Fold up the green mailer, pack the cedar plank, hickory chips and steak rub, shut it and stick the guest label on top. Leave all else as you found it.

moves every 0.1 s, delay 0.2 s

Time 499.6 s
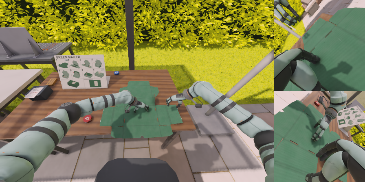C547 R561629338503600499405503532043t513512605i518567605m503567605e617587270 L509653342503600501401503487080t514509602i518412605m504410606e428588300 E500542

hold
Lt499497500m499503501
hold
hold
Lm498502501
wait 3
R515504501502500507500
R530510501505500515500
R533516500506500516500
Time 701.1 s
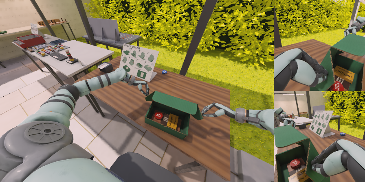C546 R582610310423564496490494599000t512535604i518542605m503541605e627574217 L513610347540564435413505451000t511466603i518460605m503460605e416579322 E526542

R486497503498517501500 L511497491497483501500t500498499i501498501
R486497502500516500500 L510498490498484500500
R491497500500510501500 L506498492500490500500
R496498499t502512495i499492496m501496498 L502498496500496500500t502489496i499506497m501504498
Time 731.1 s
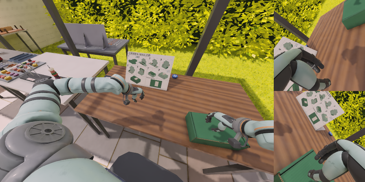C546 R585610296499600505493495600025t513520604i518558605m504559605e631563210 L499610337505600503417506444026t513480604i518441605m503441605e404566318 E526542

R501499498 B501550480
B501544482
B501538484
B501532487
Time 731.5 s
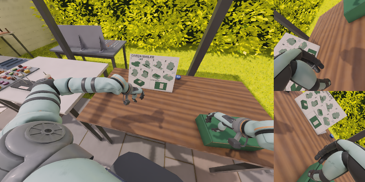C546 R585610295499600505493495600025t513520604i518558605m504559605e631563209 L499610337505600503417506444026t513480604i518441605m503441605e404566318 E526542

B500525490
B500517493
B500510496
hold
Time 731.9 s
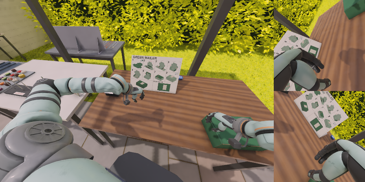C546 R585610295499600505493495600025t513520604i518558605m504559605e631563209 L500610337505600503417506444026t513480604i518441605m503441605e404566318 E526542

hold
hold
hold
hold
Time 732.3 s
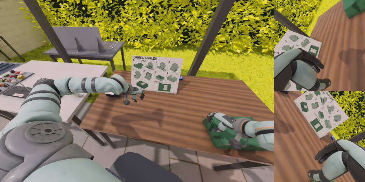C546 R585610295499600505493495600025t513520604i518558605m504559605e630563209 L499610337505600503417506444026t513480604i518441605m503441605e404566318 E526542

hold
L479503509505492495500
L460506517510485490500
L452507519513483488500
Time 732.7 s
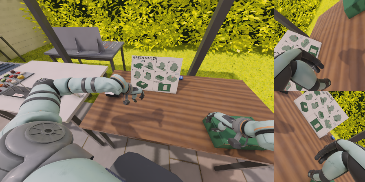C546 R585610295499600505493495600025t513520604i518558605m504559605e630563209 L499610337505600503417506444026t513480604i518441605m503441605e403566318 E526542

L452507519514483488500
L453508520514483489500
L455509520514483490500
L455509520515483491500
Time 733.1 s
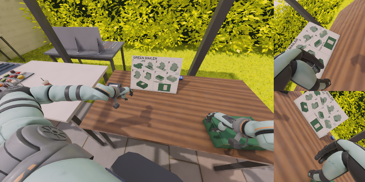C546 R585610295499600505493495600025t513520604i518558605m504559605e630563210 L481613346518596523435529429026t513480604i518441605m503441605e387563303 E526542

L454509521516482491500
L453509521516482492500
L453509520516482493500
L453509520517481494500e513554455
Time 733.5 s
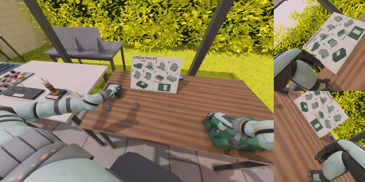C546 R585610296499600505493495600025t513520604i518558605m504559605e630563210 L462617356523585547460552425026t513480604i518441605m503441605e379573284 E526542

L457509519516482495500
L474506512510489497500
L491502504504495499500
hold
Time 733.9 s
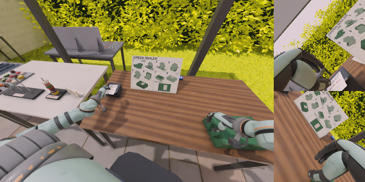C546 R585610296499600505493495600025t513520604i518558605m504559605e630563210 L442621366516569570484572432026t513480604i518441605m503441605e383594266 E526542

hold
hold
hold
hold
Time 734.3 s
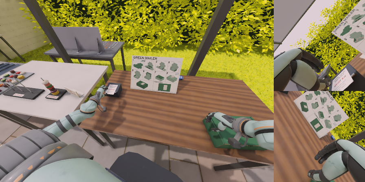C546 R585610296499600505493495600025t513520604i518558605m504559605e630563210 L439622368513567573488574434026t513480604i518441605m503441605e385598263 E526542

L501499500
hold
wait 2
L498512500507500498500
L497526500513499497500e543550471
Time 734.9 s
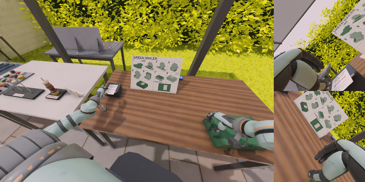C546 R585610296499600505493495600025t513520604i518558605m504559605e630563210 L440622368513567573488574434026t513480604i518441605m503441605e385598264 E526542

L498533500512498498500e542542479
L500531501510499499500e523520498
L502519507508500499500e509507511
L502507512t500498500i500503500m500502500e505503515
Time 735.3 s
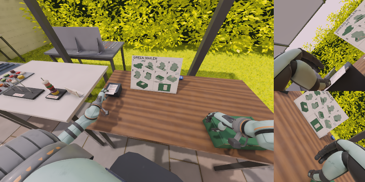C546 R585610296499600505493495600025t513520604i518558605m504559605e630563210 L439631369514556582491583445026t513480604i518441605m503441605e398612256 E526542

L502502515t500495500i500506500m500505500e505502515
L502500515e505501515
L501499509t500496500i500506500m500505500e503501510
L500498502t500497500i500506500m500505500e501501503
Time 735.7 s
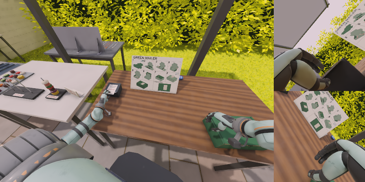C546 R585610296499600505493495600025t513520604i518558605m504559605e630563210 L440637374515550585492587451022t513478604i518444606m503443605e401615261 E526542

Lt499497500i500506500m500505500e500501501
Lt499496500i500506500m500505500
Lt500496500i500506500m500505500
Lt500496500i500506499m500505500
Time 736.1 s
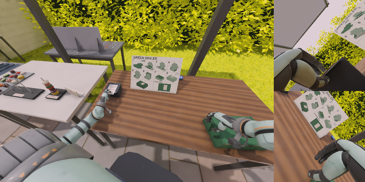C546 R585610296499600505493495600025t513520604i518558605m504559605e630563210 L440637376514550585492587451011t513474604i518451606m503449605e402615264 E526542

Lt500496500i500502499m500505500
Lt500496500m500505500
Lm500500499
Lt500496498i500505498m500502498
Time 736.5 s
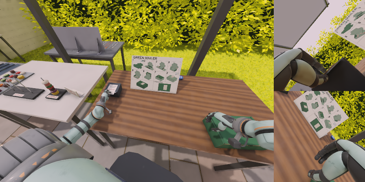C546 R585610296499600505493495600025t513520604i518558605m504559605e630563210 L440636376514550585492587451002t513470604i518455606m503454606e402615264 E526542

Lt501492497i499508498m500504498
L500499500t501489496i499510497m501506498
hold
hold
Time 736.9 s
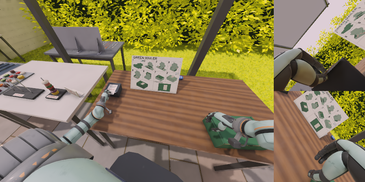C546 R585610296499600505493495600025t513520604i518558605m504559605e630563210 L440636376514550585492587451000t513468604i518456606m503455606e402615264 E526542

Lm500505497
hold
L500499500
L500492501
L500483502
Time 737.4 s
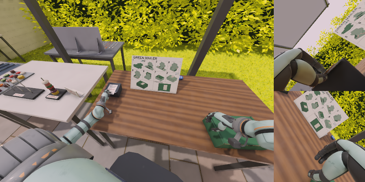C546 R585610296499600505493495600025t513520604i518558605m504559605e630563210 L440636376514550586492587451000t513467604i518457606m504455605e402615264 E526542

L501476504
L501472503
L500467503
L500463503
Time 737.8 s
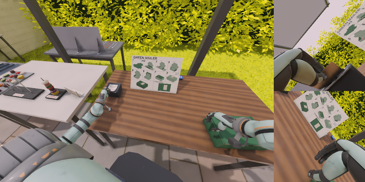C546 R585610296499600505493495600025t513520604i518558605m504559605e630563210 L441629378514550585492586450000t513466604i518458605m504457604e402615263 E526542

L502463503
L503466503
L508470499500501500500
L515475495500502500500
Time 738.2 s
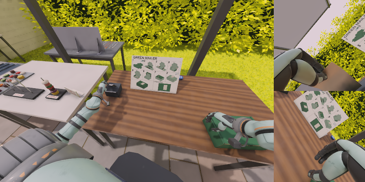C546 R585610296499600505493495600025t513520604i518558605m504559605e630563210 L441614379514550585492586450000t513466604i518458605m504457604e399613265 E526542

L525481488501503500500e493491509
L532486483501504500500
L539492478500505500500
L544497475500505500500
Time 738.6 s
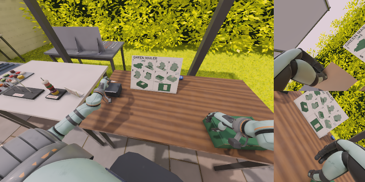C546 R585610295499600505493495600025t513520604i518558605m504559605e630563210 L450605376517550585490587451000t513466604i518458605m504457604e393606270 E526542

L546498474500505500500e515512503
L547497474500506500500e516511505
L547498473500506500500e518513505
L547498473500506499500e521515505
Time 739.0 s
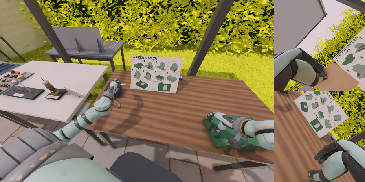C546 R585610296499600505493495600025t513520604i518558605m504559605e630563210 L469604366523550583486587452000t513466604i518458605m504457604e398610271 E526542

L546498474500506499500e524515505
L546498474500506500500e526515504
L546498473500506500500e529514504
L546498474500506500500e530513504
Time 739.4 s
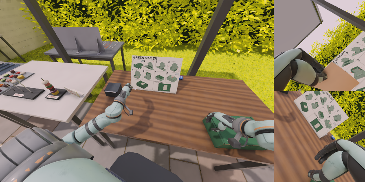C546 R585610296499600505493495600025t513520604i518558605m504559605e630563210 L490604354530550581483587453000t513466604i518458605m504457604e407617273 E526542

L546498474500506500500e532513503
L544498475500506500500e532511502
L528498484t502491497i499508497m500503500e521506502
L510499494
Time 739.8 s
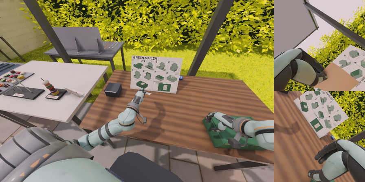C546 R585610296499600505493495600025t513520604i518558605m504559605e630563210 L511603343536550579479587455000t513466604i518458605m504457604e421623274 E526542

hold
hold
hold
hold
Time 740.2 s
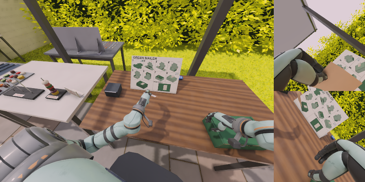C546 R585611296499600505493495600025t513520604i518558605m504559605e630563210 L516603340538550578478587455000t513466604i517458605m504457606e426625274 E526542

L498499499
L498499500
L498499500
hold
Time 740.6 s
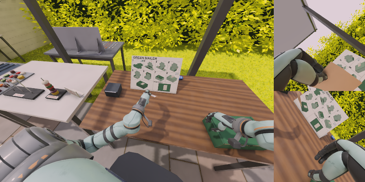C546 R585611296499600505493495600025t513520604i518558605m504559605e630563210 L515603340538550578478587455000t513466604i517458605m504457606e426625274 E526542

hold
hold
B500499501
B500494503
B500486505
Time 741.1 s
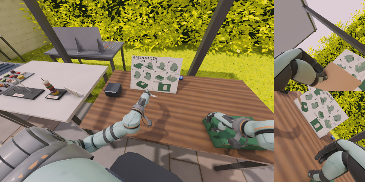C546 R585611296499600505493495600025t513520604i518558605m504559605e630563210 L515603340538550578478587455000t513466604i517458605m504457606e426625274 E526542

B501478509
B501470512
B501463515
B501456517
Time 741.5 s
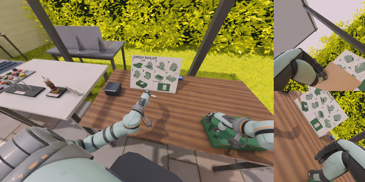C546 R585610295500600505493495600025t513520604i518558605m504559605e630563209 L516604340538550578478587455000t513466604i517458605m504457606e426625275 E526542

B502451520
B502446522
B502441524
B503436526
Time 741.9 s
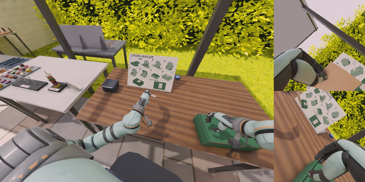C546 R585610296499600505493495600025t513520604i518558605m504559605e628563210 L516603340538550578478587455000t513466604i517458605m504457606e424625276 E526542

B503433527
B503431528
B503430529
B503429529
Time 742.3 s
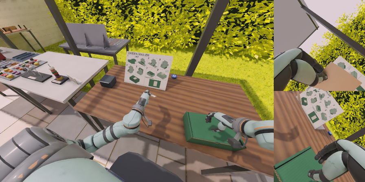C546 R585610296499600505493495600025t513520604i518558605m504559605e627563210 L515603340538550578478587455000t513466604i517458605m504457606e423625277 E526542

B503429529
B503431528
B503434527
Lt502490496i500507497m500503497 B503436526
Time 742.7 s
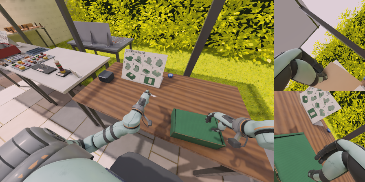C546 R585611296499600505493495600025t513520604i518558605m504559605e626563210 L515603340538550578478587455000t513466604i517458605m504457606e423625277 E526542

B502440525
B502445523
B502450520
B502455518
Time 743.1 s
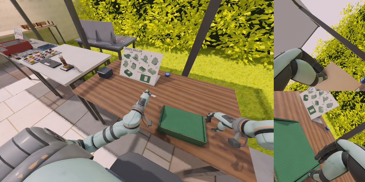C546 R584611296499600505493495600025t513520604i518558605m504559605e626563210 L515603340538550578478587455000t513466604i518458605m503457605e423625276 E526542

B501462515
B501469513
B501477510
B500485506
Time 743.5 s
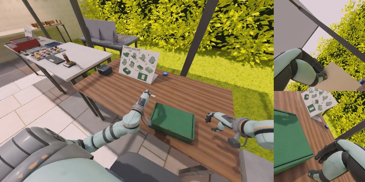C546 R584611296499600505493495600025t513520604i518558605m504559605e627563211 L515603340538550578478587455000t513466603i518458605m503457604e423625275 E526542

B500492503
hold
hold
hold
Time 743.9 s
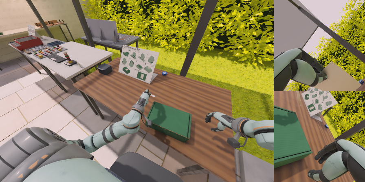C546 R584611296499600505493495600025t513520604i518558605m504559605e629563211 L515603340538550578478587455000t513466603i518458605m503457604e425625274 E526542

hold
hold
hold
hold
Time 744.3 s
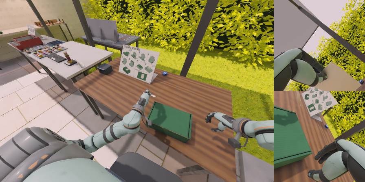C546 R585610296499600505493495600025t513520604i518558605m504559605e630563210 L515603340538550578478587455000t513466603i518458605m503457604e426625274 E526542

hold
R494497507501493500500t500501500i500499500 L516499487
R490497513502485501500t500505499i500496499m500499500 L534499475
R490497515502483501500t500502500i500499500m500498500 L540498470e539509489
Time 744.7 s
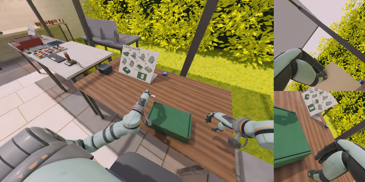C546 R585610296499600505492495600025t513520604i518558605m504559605e630563210 L516604340538550578478587455000t513466603i518458605m503457604e426625274 E526542

R490497515502483501500t500505499i500497499 L541498469e538506490
R489497515502483501500t500499500i500501500 L540498470e538504489
R488496516502483501500 L538499471e537502487
R487496516502483501500 L534502473e532500488
